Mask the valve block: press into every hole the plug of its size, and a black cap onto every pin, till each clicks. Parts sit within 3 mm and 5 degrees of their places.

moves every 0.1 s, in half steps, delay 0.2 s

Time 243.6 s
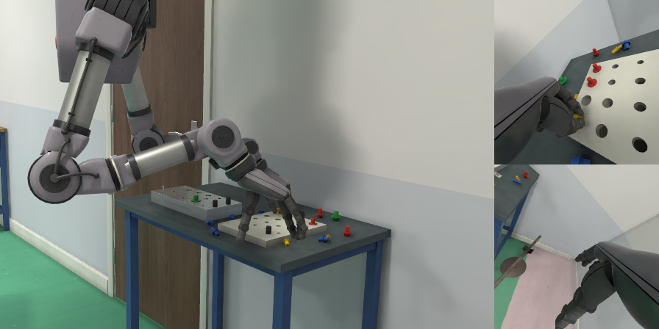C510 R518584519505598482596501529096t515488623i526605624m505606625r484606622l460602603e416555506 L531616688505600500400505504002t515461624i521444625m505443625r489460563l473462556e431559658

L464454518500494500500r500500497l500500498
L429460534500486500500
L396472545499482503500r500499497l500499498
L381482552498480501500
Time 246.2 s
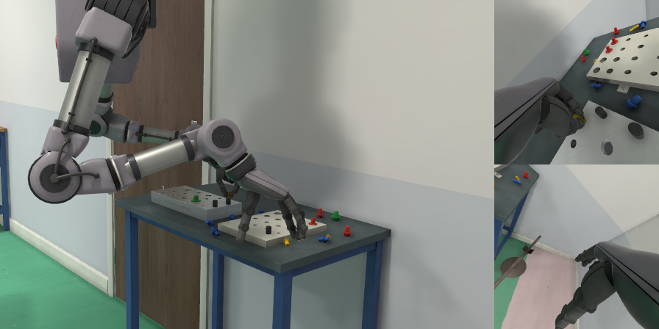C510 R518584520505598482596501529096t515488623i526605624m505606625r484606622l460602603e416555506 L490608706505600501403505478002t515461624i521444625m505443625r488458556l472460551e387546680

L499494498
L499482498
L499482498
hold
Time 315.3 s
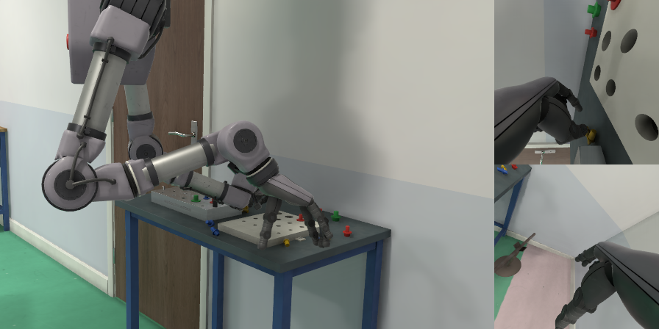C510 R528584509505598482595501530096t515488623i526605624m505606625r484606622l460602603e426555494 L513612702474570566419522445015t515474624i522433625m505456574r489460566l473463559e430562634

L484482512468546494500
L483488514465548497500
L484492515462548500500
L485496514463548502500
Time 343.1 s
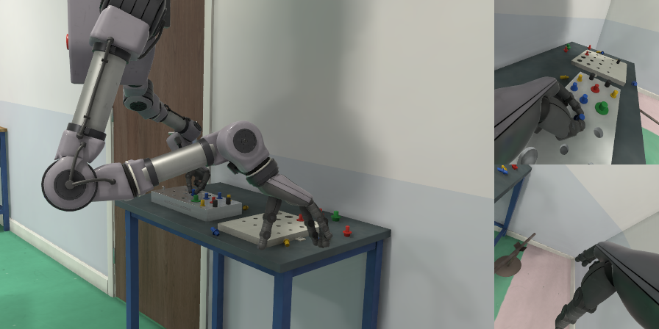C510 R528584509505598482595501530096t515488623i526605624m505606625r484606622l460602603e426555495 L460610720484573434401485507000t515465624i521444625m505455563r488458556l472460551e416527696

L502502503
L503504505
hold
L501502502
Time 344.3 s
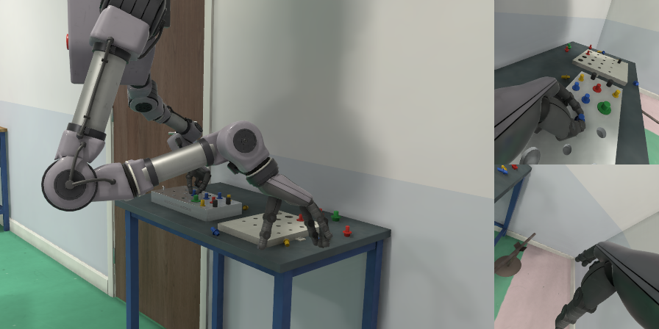C510 R528584509505598482595501530096t515488623i526605624m505606625r484606622l460602603e426555495 L460611721484573434401485507002t515466624i521443625m505455563r488458556l472460551e420528696

L500496500t500501500i500499500
L501480502503506498500t500505500i500495500m500500501
L501464502506514498500t501506500i501493500m500501505r500502505l500501504
L503468501514528496500t500505500m500500506r500503506l501502505
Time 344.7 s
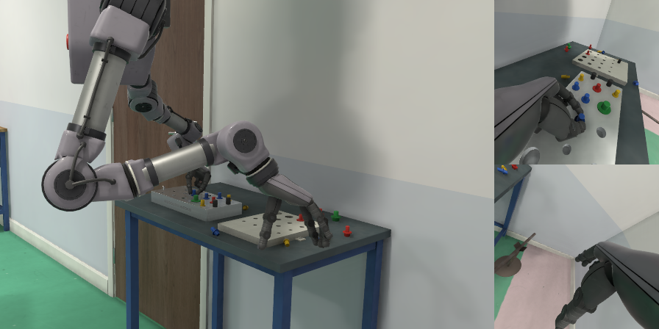C510 R528584509505598482595501530096t515488623i526605624m505606625r484606622l460602603e426555495 L461610721484574435401485508005t515468624i522441625m505455563r488458556l472460551e418527696

L504478500521542492500t500502500m500500506r500502506l501502506
L505490497523552488500m500500506r500500505l500501504
L503492498524556485500i500499500m500501505r500500504l500500503
L503494501521556482500l500500502
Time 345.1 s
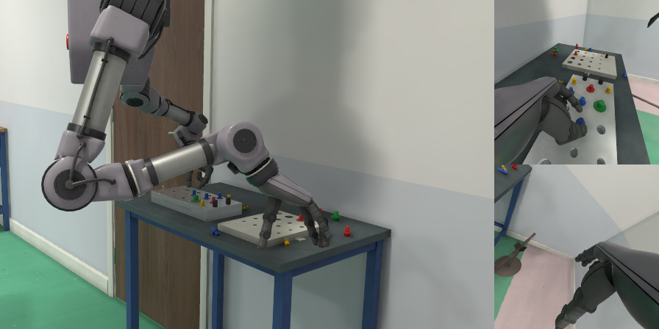C510 R528584509505598482595501530096t515488623i526605624m505606625r484606622l460602603e426555495 L461605722471584454408488537012t515473624i522435625m505456572r489460564l473463558e414523698

L501494502520558480500
L500494500518556479500
L497494499515556476500
L497494499513558475500
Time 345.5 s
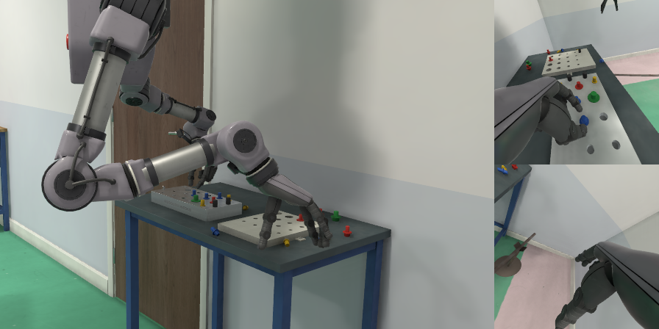C510 R528584509505598482595501530096t515488623i526605624m505606625r484606622l460602603e426555495 L461604723471593480429493570012t515473624i522434625m505457574r489460566l473463559e413523699

L498496501510556475500
L499496503507554474500
L495498503505550475500
L495502503503538482500
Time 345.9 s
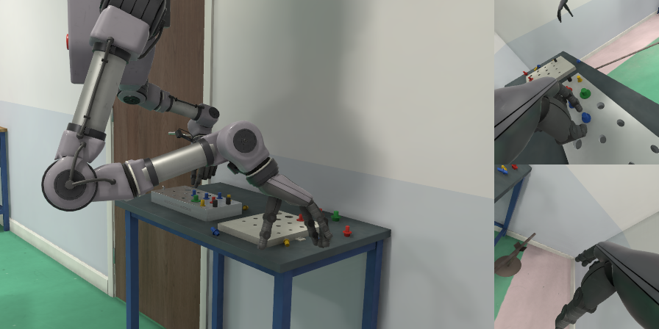C510 R528584509505598482595501530096t515488623i526605624m505606625r484606622l460602603e426555495 L461604724482598495457497590012t515473624i522434625m505457574r489460566l473463559e411522699

L498510501500528486500
L501520497
L500526496499506498500
L498528494
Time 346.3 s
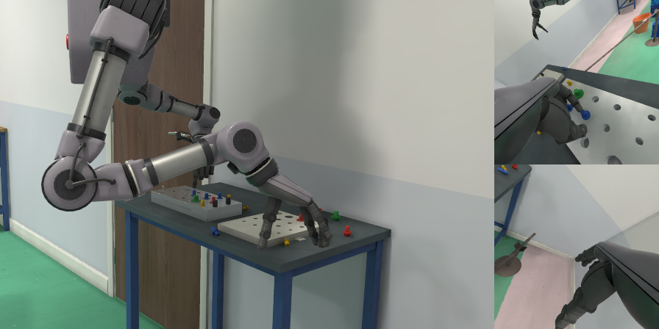C510 R528584509505598482595501530096t515488623i526605624m505606625r484606622l460602603e426555495 L461606724492600498477500597012t515473624i522434625m505457574r489460566l473463559e412523698

L496532493
L496532493503498501500i500499501
Li500498502
Li500497503
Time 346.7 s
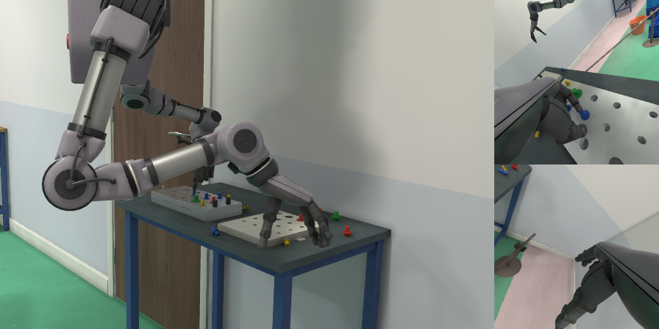C510 R528584509505598482595501530096t515488623i526605624m505606625r484606622l460602603e426555495 L461607724492600496478502598011t515473624i522436623m505457574r489460566l473463559e414525697

hold
Li500496503
Li500496503
Li500495503
hold
L494528494i500495503
L494512494i500494503
L496492490
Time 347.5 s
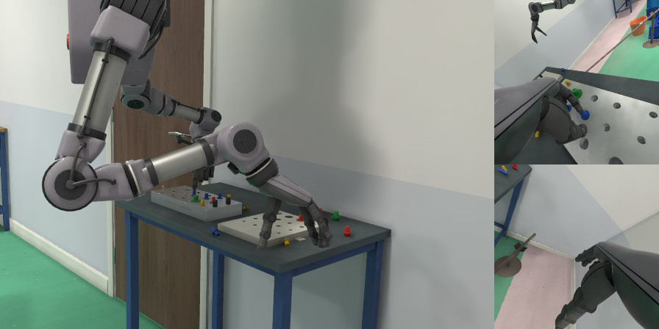C510 R528584509505598482595501530096t515488623i526605624m505606625r484606622l460602603e426555495 L461607724492600496478502598011t515473624i522436625m505457574r489460566l473463559e414525697

L503474475504504495500
L510460456501512487500i500499500
L518474424499522479500i500503498
L525496394496528474500i500504498
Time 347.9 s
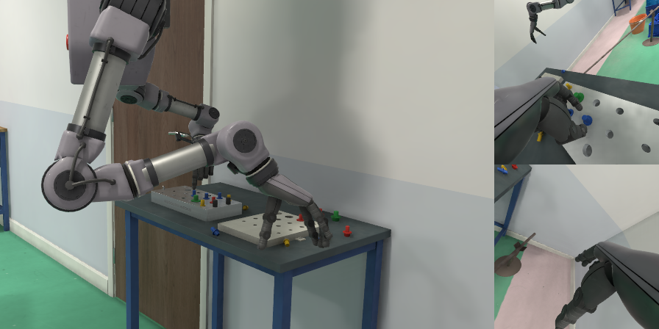C510 R528584509505598482595501530096t515488623i526605624m505606625r484606622l460602603e426556494 L462602719496600498482501598014t515473624i522430628m505457574r489460566l473463559e407518700

L528510377492532472500
L530512376489532471500
L531512381487532473500
L531514381486532471500
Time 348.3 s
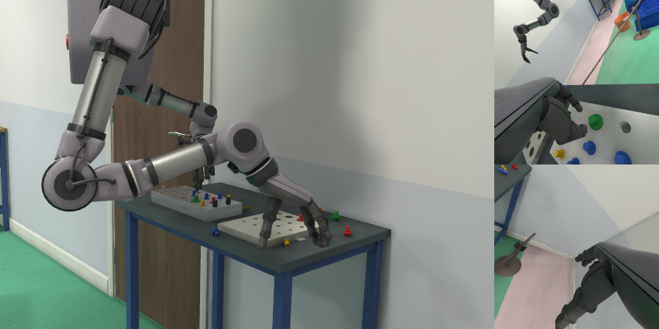C510 R528584509505598482595501530096t515488623i526605624m505606625r484606622l460602603e426555495 L468603696514599493504506600012t515473624i522434626m505457574r489460566l473463559e401516699

L531514381486534471500
L530514384486534474500
L533514381482534476500
L533516384480532477500
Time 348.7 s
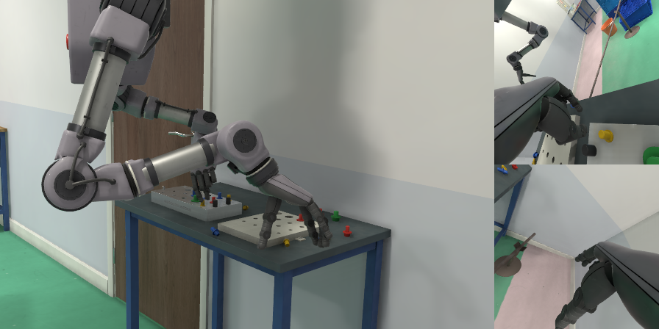C510 R528584509505598482595501530096t515488623i526605624m505606625r484606622l460602603e426555495 L474605671530593478530512595012t515473624i522434626m505457574r489460566l473463559e399531688

L531518392482530479500
L526522407484526482500
L520532438488518489500
L509536470
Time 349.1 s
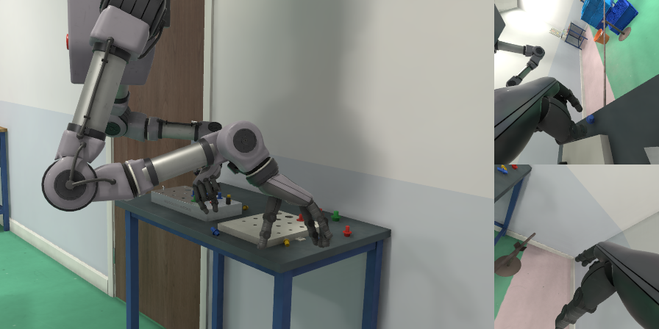C510 R528584509505598482595501530096t515488623i526605624m505606625r484606622l460602603e426555495 L481608648537584460552518584012t515473624i522434626m505457574r489460566l473463559e404548669

L500524493497502499500
hold
L500502500500500500500
hold
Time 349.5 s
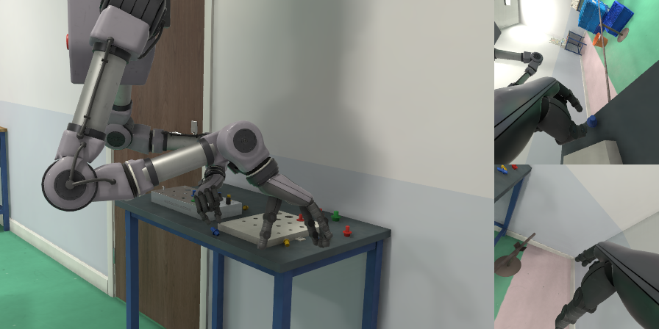C510 R528584509505598482595501530096t515488623i526605624m505606625r484606622l460602603e426555495 L482613644537582455555519581012t515473624i522434626m505457574r489460566l473463559e408552663

hold
hold
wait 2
L499512503
L499524503
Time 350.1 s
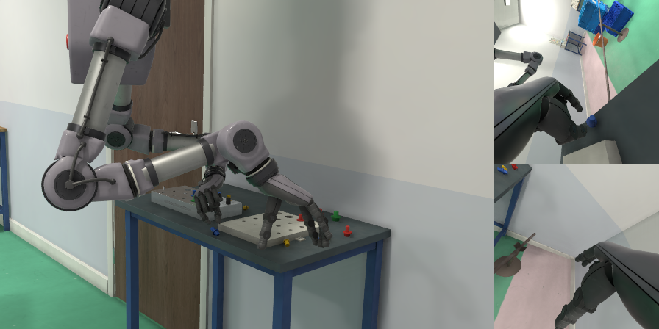C510 R528584509505598482595501530096t515488623i526605624m505606625r484606622l460602603e426555495 L482613644537582456555519581012t515473624i522434626m505457574r489460566l473463559e408552663

L500530500
L500526500
L500516500
hold
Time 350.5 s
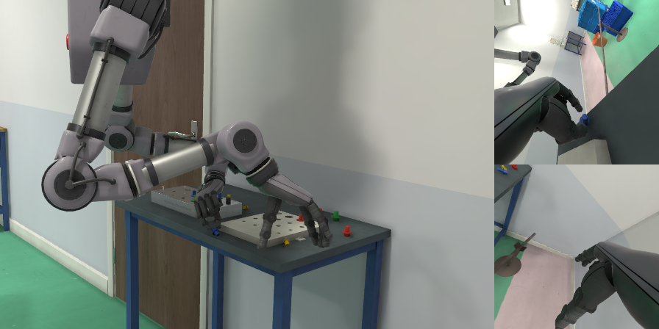C510 R528584509505598482595501530096t515488623i526605624m505606625r484606622l460602603e426555495 L482619644537582455555519581012t515473624i522434626m505457574r489460566l473463559e410554660

L498500501
hold
Li500502500
Lt500497500i500505500
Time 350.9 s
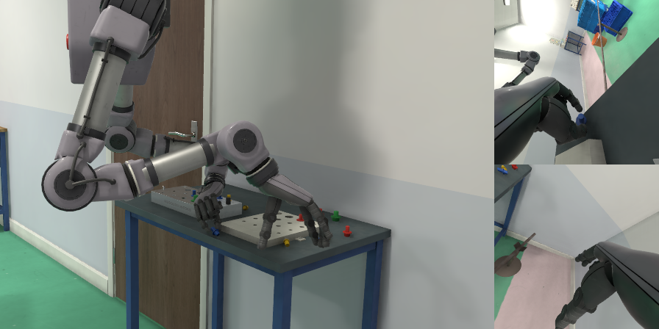C510 R528584509505598482595501530096t515488623i526605624m505606625r484606622l460602603e426555495 L482619644537582456555519581012t515473624i522434626m505457574r489460566l473463559e410554660

hold
Lt500496500i500505500
Lt500497500i500505500
Lt500497501i500505500
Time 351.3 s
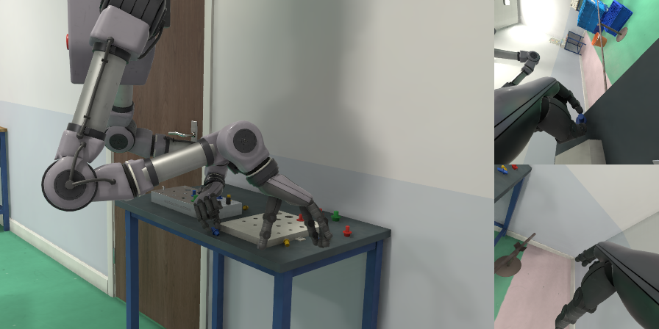C510 R528584509505598482595501530096t515488623i526605624m505606625r484606622l460602603e426555495 L482619644537582456555519581006t515469624i522440626m505457574r489460566l473463559e410554660

Lt500497501i500506500
Lt500496500i500506500
Lt500497499i500503499
Lt501493498i500506497m500500499l500500499
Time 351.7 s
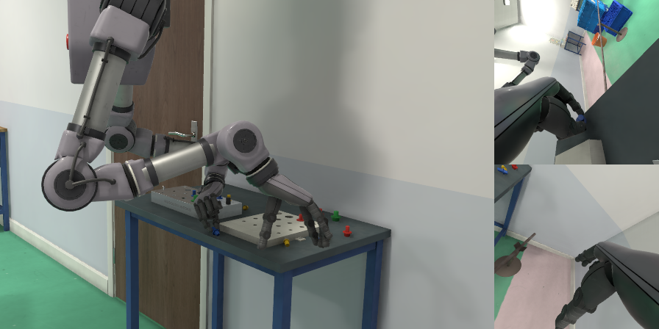C510 R528584509505598482595501530096t515488623i526605624m505606625r484606622l460602603e426555495 L482619644537582456555519581002t515467625i521444627m505457574r489460566l473463559e410554660

Lt501489496i499510495m500500497r500500497l500500498
Lt502487496i499512495l500500497
L501496502500498500500t502488496m500500497r500500497
L498480508501496502500t503489497m500500497r500500497l500500498
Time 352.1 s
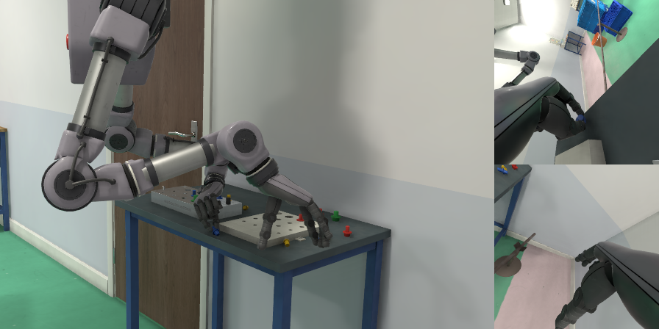C510 R528584509505598482595501530096t515488623i526605624m505606625r484606622l460602603e426555495 L482619644537582456555519581000t514466624i521445625m505457571r489460563l473463557e410554660

L494458516505494504500m500500497l500500498
L488436526507492507500m500500497r500500497l500500498
L486424537508486509500
L478430559511480514500m500500497r500499497l500499498
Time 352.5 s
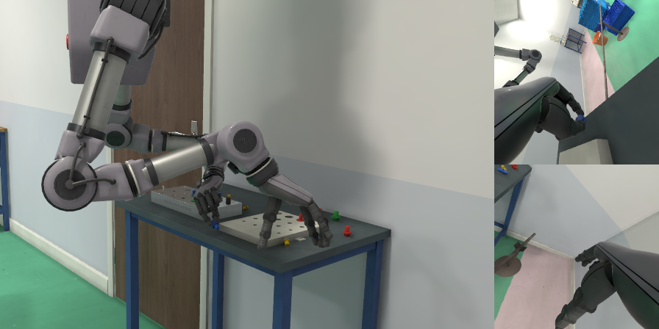C510 R528584509505598482595501530096t515488623i526605624m505606625r484606622l460602603e426555494 L481612647536584460551518584000t514466624i521445626m505457568r489460560l473463555e405550667

L471446578515472519500
L467462593516466525500m500500497l500499498
L464476599516464528500i499512495m500499498r500499499
L464486604515464531500
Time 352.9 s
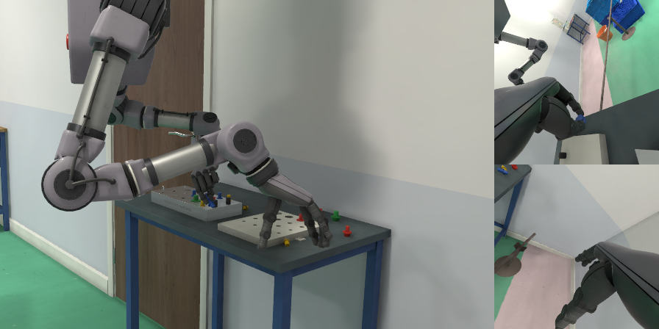C510 R528584509505598482595501530096t515488623i526605624m505606625r484606622l460602603e426555494 L475600663530592476532514594000t514466624i521445626m505457565r488459557l473462553e397530688

L465492608514462534500m500499499r500499499l500499499
L463496614513460535500
L463498614511460536500
L462498615508460538500
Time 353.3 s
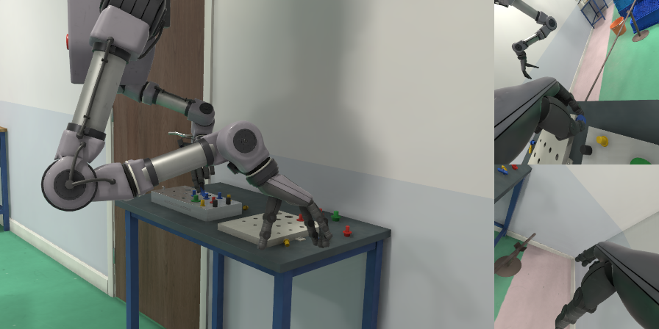C510 R528584509505598482595501530096t515488623i526605624m505606625r484606622l460602603e426555494 L467598686512599492502508600000t514466624i521445625m505455563r488458556l472461551e399509702

L463500614505460537500
L464500618503460538500
L464504615500462538500
L468514606498466534500
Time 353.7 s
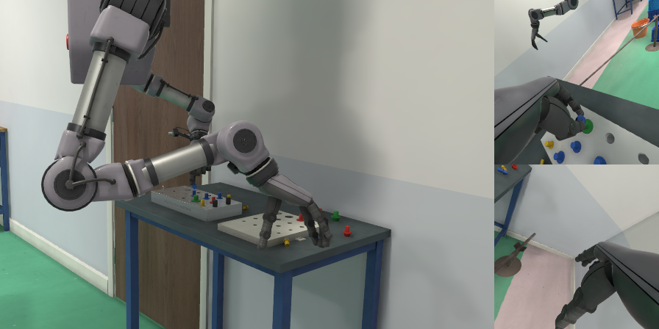C510 R528584509505598482595501530096t515488623i526605624m505606625r484606622l460602603e426555494 L458598711487599495472501596000t514466624i521445625m505455563r488458556l472460551e402508704

L472526587497472528500
L483536551497482518500t504488497r500499500l500499500
L492542521499492510500
L498530504
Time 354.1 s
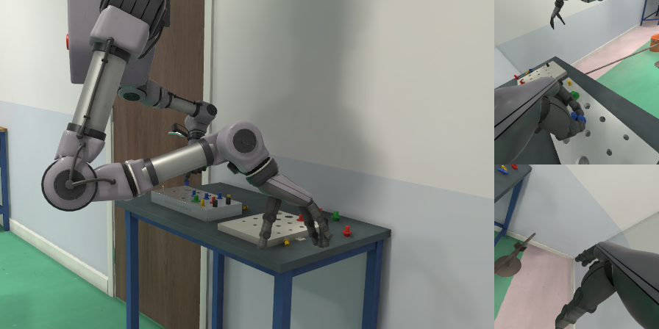C510 R528584509505598482595501530096t515488623i526605624m505606625r484606622l460602603e426555495 L452602728470594488453496588000t514466624i521445625m505455563r488458556l472460551e415522699

L500514500
hold
hold
hold
